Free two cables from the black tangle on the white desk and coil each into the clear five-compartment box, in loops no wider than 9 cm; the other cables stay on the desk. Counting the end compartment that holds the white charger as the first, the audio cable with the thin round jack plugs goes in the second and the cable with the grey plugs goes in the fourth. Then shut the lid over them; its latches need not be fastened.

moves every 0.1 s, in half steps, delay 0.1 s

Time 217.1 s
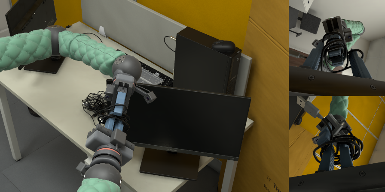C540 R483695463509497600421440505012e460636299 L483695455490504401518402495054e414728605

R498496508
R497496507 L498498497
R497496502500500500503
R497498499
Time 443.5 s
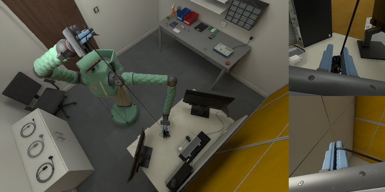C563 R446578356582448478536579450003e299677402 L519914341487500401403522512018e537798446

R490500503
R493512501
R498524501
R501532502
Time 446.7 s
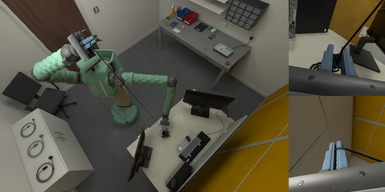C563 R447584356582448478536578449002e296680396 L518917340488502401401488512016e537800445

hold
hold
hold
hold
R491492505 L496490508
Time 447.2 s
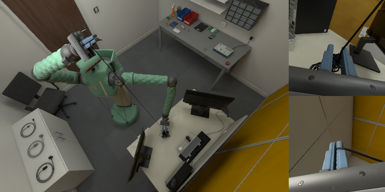C563 R447584356582448478536578449002e296679397 L518917340488502401401488512016e537800445

R494502505 L490472513504500499504
R494510505 L489466521
R498516504 L488464530502500499517
R501514504 L490468539
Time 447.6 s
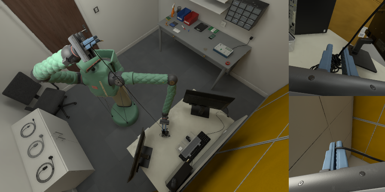C563 R446587356582447478536578448002e294681394 L516911344488504401401489511032e537793448

L493476543499502498503
L498484540499512493500
L499488531499524486500
L502490522501530482500
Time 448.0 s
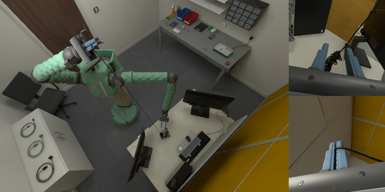C563 R447588356582447478536578448002e294681394 L515908351483504402402492517035e537788449

L501490514500532480505
R492496503 L501490512500532480500
L504492512501532479500
L504492512502532480500
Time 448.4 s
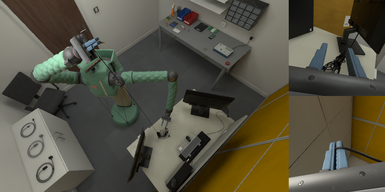C563 R447588356582447478536578448002e294681394 L516907354459509409410508542040e537783450

L504492512501532482504
L503494510501532482500
L502494506500532484500
L503494500503534490500
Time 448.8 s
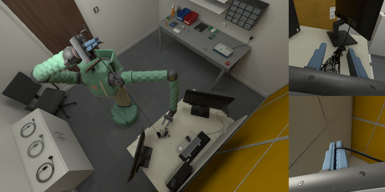C563 R447588356582447478536578448002e294681394 L517906356440516422424519562044e537781450

L502494496506534495500
L500494490509536498500
L499494488509536498500
L500494490509536498500
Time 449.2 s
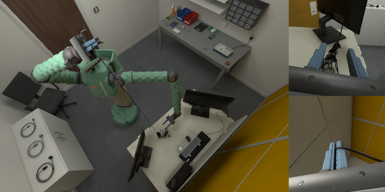C563 R447588356582447478536578448002e294681394 L518906354424521439441517579044e537783449

L501492492509536498500
L501494492509536498500
L501494492507534499500
L501494494506522501500
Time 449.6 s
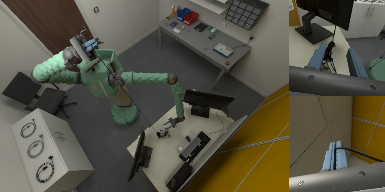C563 R447588356582447478536578448002e294681394 L519905352411525462464512593044e537789446

hold
hold
L495496504
hold
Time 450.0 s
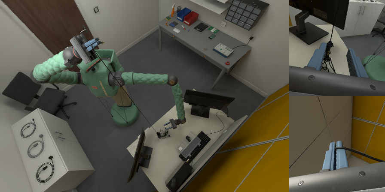C563 R447588356582447478536578448002e294681394 L519905351409526468470510595044e537793445

hold
R498498501
hold
hold
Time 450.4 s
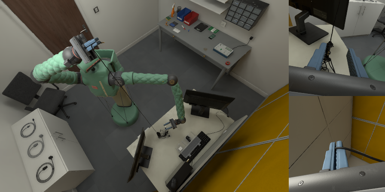C563 R447588356582447478536578448002e294681394 L519905351409526468470510595044e537793445

R497496505
hold
hold
hold
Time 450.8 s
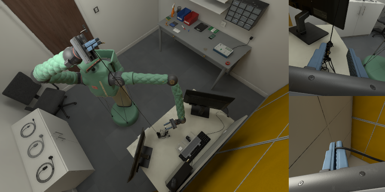C563 R447588356582447478536578448002e294681394 L519905351409526468470510595044e537793445

hold
hold
hold
hold
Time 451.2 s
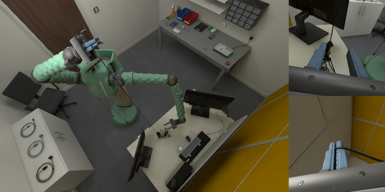C563 R447588356582447478536578448002e294681394 L519905351409526468470510595044e537793445

hold
hold
hold
hold
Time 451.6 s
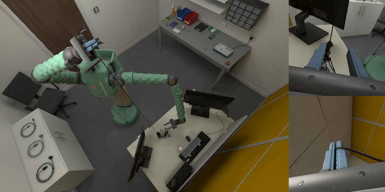C563 R447588356582447478536578448002e294681394 L519905351409526468470510595044e537793445

hold
hold
hold
hold
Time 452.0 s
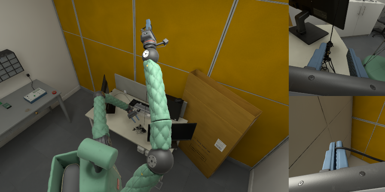C544 R515583488494447585538578550002e527677331 L497900557559526423420510441044e402788545

hold
hold
hold
hold
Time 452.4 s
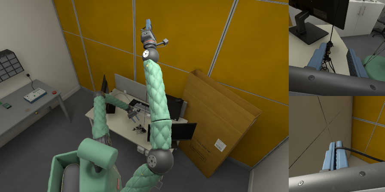C544 R515583488494447585538578550002e527677331 L497900557559526423420510441044e402788545

hold
hold
hold
hold
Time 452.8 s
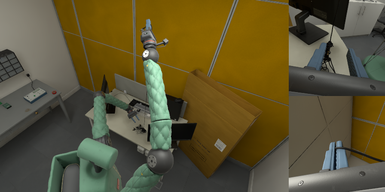C544 R515583488494447585538578550002e527677331 L497900557559526423420510441044e402788545

hold
hold
hold
hold
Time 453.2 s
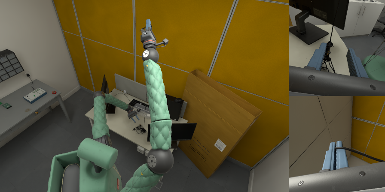C544 R515583488494447585538578550002e527677331 L497900557559526423420510441044e402788545

hold
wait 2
L523504475505500502496
L549510453510498505492
L560512442510498505500
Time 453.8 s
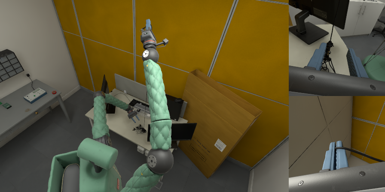C544 R515583488494447585538578550002e527677330 L499901556559527424420510441044e402788545

L557512446510498505493
L555516446510498505500
L548516451508500504495
L543514453503500503500
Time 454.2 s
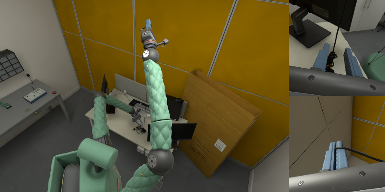C544 R515583487494447585538578551002e527677331 L513905543559536427420511441027e404792545

L536514457503500501495
L530514459
L524512466500500500492
L515510477
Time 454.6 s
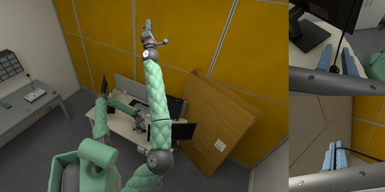C544 R515583488494448585538578550002e527676331 L521909534558537427420511442014e406797545

L508512487
L503516497
L501520502
L499526504
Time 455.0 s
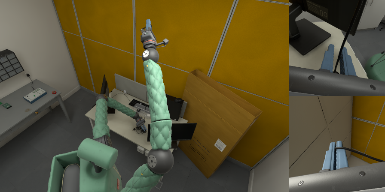C544 R515583487494447585538578550002e527676331 L523913532558537427420511442014e407801545

L499526504
R498492488 L499516503
R500484481
R499480475
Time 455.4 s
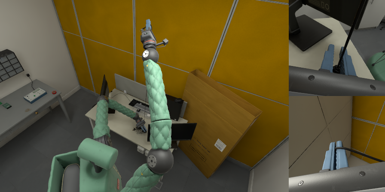C544 R515583487495448585538578550002e527676330 L523918534558537427420511442014e408804545

R498480475
R498478477
R500478481
R500478483
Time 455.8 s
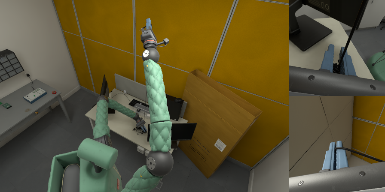C544 R515580483495447585537578551002e526675327 L523917533558537427420511442014e408804545

R501476480
R500474477
R499472475
R498472475
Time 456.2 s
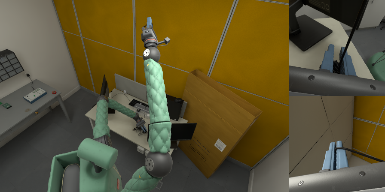C544 R516578481495448585537578550002e524673325 L523917534558537427420511442014e408804545

R498472475
R498472477
R500464481
R501468485
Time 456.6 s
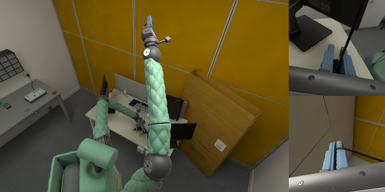C544 R516575478495448585537578550002e522672324 L523916533558537428420511442014e408803545

R498476488
hold
hold
hold
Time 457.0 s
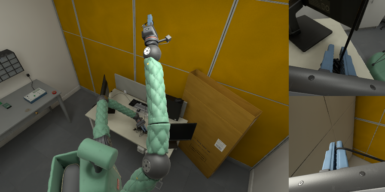C544 R517574478495448585536578550002e522672324 L523916533558538428420511442014e408803545

L499496496500500500500
hold
hold
hold
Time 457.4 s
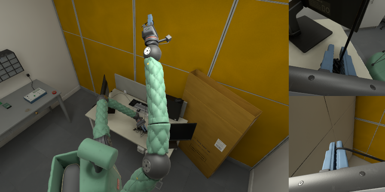C544 R517574478495448585536578550002e522672323 L524915533558538428420511442014e408802545

L496508499
L496508499499500498505
hold
R496482489
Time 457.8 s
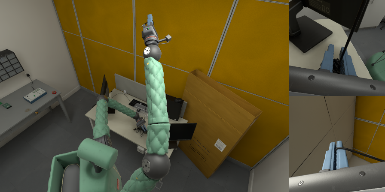C544 R517574478495448585537578550002e522672324 L523915533558538428420511442018e408802545

hold
hold
hold
hold
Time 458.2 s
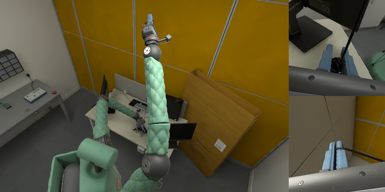C544 R516574478495448585537578550002e522672323 L523915533558538428420511441019e408802545

R498484488
R500484481
R500482477
R499480475
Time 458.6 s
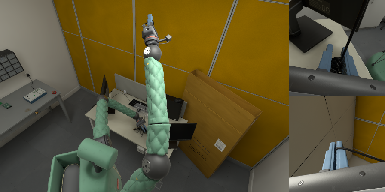C544 R517574477495448585537578550002e522672323 L523915533558538428420511441019e408802545

R499480475
R501480474
R502482476
R500482477
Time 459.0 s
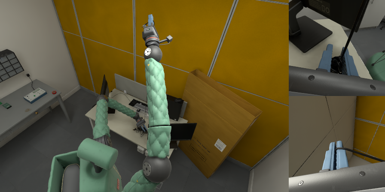C544 R518573473495448585537578550002e523671319 L523915533558538428420511442019e408802545

R501480478
R500478477
R501480478
hold
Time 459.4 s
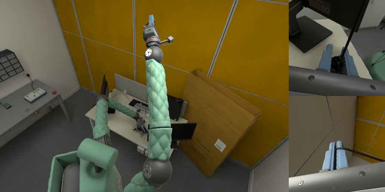C544 R518573471495448585536578550002e523671317 L524915533558538428420511442019e408802545

hold
R498480488
hold
hold
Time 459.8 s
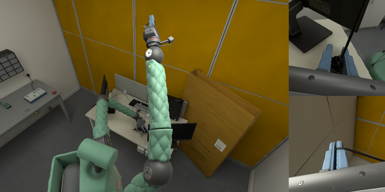C544 R518572471495448585536578550002e523671317 L524915533558538428420511442019e408802545

hold
R499478479
R502476471
R503474467
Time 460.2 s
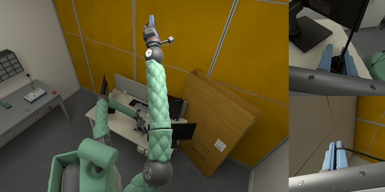C544 R518572469495448585536578550002e523671315 L524915533558538428420511442019e408802545

R503472467
R502472470
R502470470
R502470470
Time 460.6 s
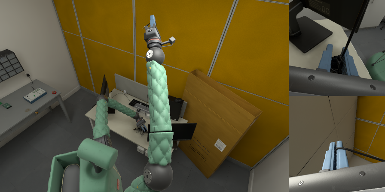C544 R519571465495448585536578550002e523670312 L524914533558538428420511441019e408802545

R501470468
R500468466
R502466465
R502466465
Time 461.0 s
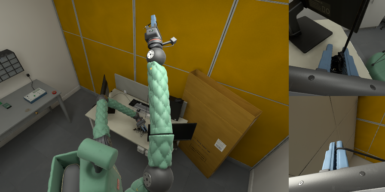C544 R520570462495448585536579550003e523670310 L524914533558538428420511441020e408801545

R502466465
R502466465
R502468465
R502466465
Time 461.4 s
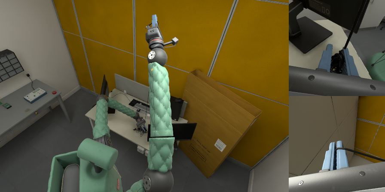C544 R521568458495448585536579550003e523669307 L524914533558538428420511441020e408801545

R500464466
R499468473
hold
hold
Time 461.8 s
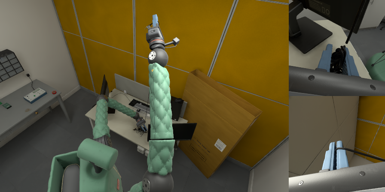C544 R522567456495448585536579550003e522669304 L524914533558538428420511441021e408802545

R500472483
hold
hold
hold
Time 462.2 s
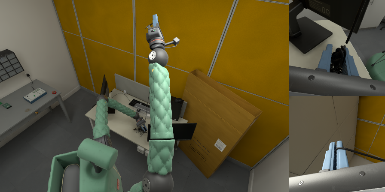C544 R522567456495448585536579550003e522669304 L524914533558538428420511441021e408802545

R497482486
R495494493
R496510506
R493526517
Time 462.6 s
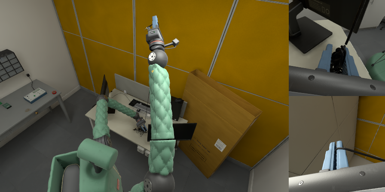C544 R521569457495448585536579550002e523669304 L524914533558538428420511441021e408802545

R491536527
R489542534
R486542539 L492508503
R485536541 L488508509499500498500
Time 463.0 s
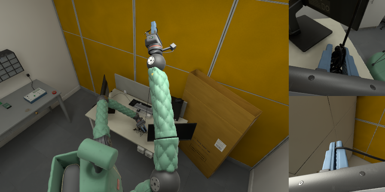C544 R520579464495447585538578551002e530673308 L523917533558538428420511442020e408803545

R484520540 L485502516
R484508540 L482498521
R486500537 L477496530
R486496537 L474494533
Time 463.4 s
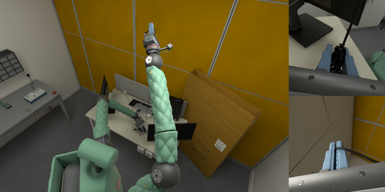C544 R518583474494448585538578550002e531675316 L520918538558537427420511441020e408804545

R486496539 L469494539
R486498537 L468496541
R486498537 L467496544
R488498536 L468496546
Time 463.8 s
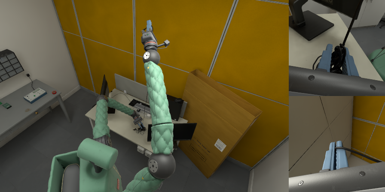C544 R516583483494448585538578550002e528676325 L514918547558537427420511441020e407802545

R487498534 L466496546
R488498532 L466496542
R489498527 L469494539
R487500524 L472494535
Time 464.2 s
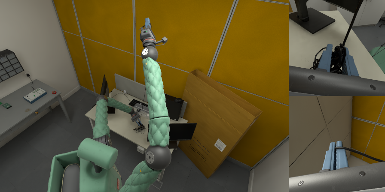C544 R514583492494448585538578550002e525677334 L507918557558537427420511441020e407802545

R492498518 L475496532
R492498513 L479496525
R494498506 L485496516
R494498502 L491496510
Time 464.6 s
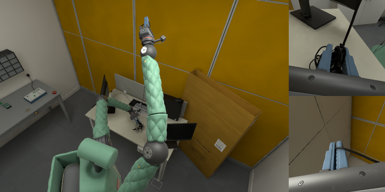C544 R512583498494448585538578550002e523678341 L502918564558537427420511441020e407803545

hold
L497494499
hold
hold
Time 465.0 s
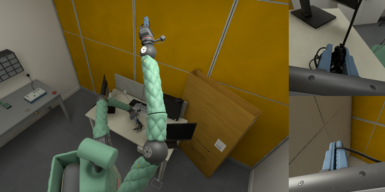C544 R512583498494447585538578551002e523678341 L502918565558537427420511441020e407803545

hold
hold
hold
hold
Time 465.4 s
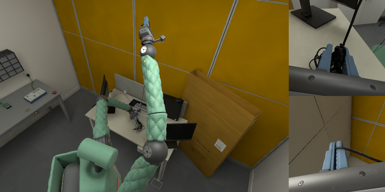C544 R512583498494447585538578550002e523678342 L501918565558537427420511441020e407803545

hold
hold
hold
hold
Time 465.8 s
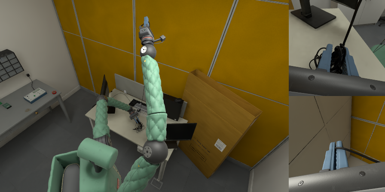C544 R512583498494447585538578550002e523678341 L502918565558537427420511441020e407803545

hold
hold
hold
hold
